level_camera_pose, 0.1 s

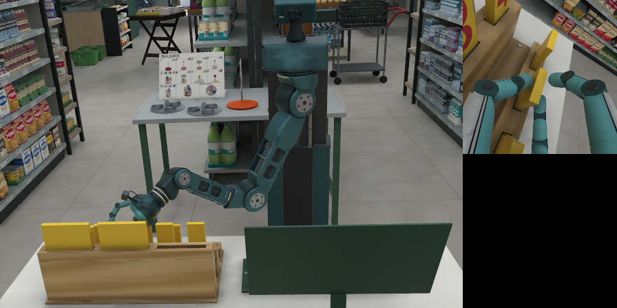R -386 739 1292, -84 55 5, 5 -1 100, 27, tips 0 -21 153, 19 11 153, -20 11 152. Base. Camera 1696, -2 37 93, 100 5 0
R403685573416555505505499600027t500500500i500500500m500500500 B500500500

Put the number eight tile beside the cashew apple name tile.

R403686573416555505505499600015t500505500i495497500m506496500
